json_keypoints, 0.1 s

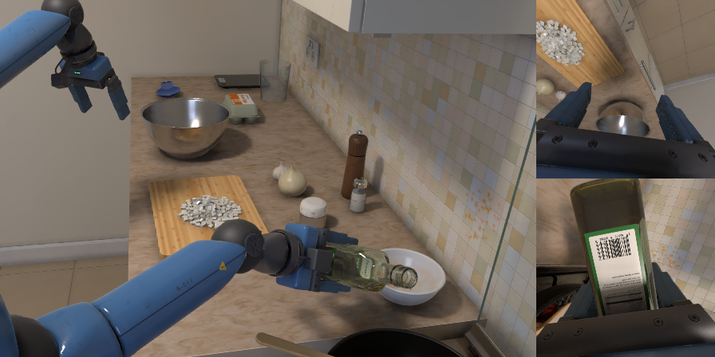R 702 -372 133, 81 -40 -43, 53 17 83, 66. L 761 239 250, 35 1 -94, -13 99 -3, 94. Camera 14 -631 637, 77 46 -44, 53 -84 5
{"right": {"points": [604.6, -324.7, 184.4, 679.2, -379.5, 96.8, 724.5, -365.0, 168.5]}, "left": {"points": [718.2, 237.8, 362.3, 753.4, 295.8, 248.2, 767.8, 182.8, 252.0]}}

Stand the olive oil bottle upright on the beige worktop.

{"right": {"points": [592.8, -285.2, 193.9, 666.4, -346.5, 112.3, 710.1, -324.0, 170.2]}, "left": {"points": [716.8, 238.9, 362.8, 752.2, 296.9, 248.6, 766.5, 183.9, 252.6]}}
